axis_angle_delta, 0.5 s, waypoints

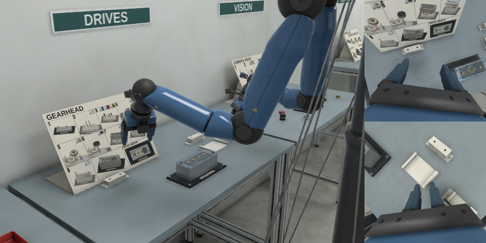R 424 -331 91, 40 32 -86, 61 -79 -2, 24. L 587 194 195, 37 -33 -86, -67 -74 0, 80. Base. Camera -66 1217 677, 40 -85 -33, -91 -42 -1

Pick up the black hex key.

right position: -1.6 -11.1 -1.5; rotation: 0.22 -0.17 0.96 35.0
left position: 0.0 0.0 0.0
base: 0.0 0.0 0.0
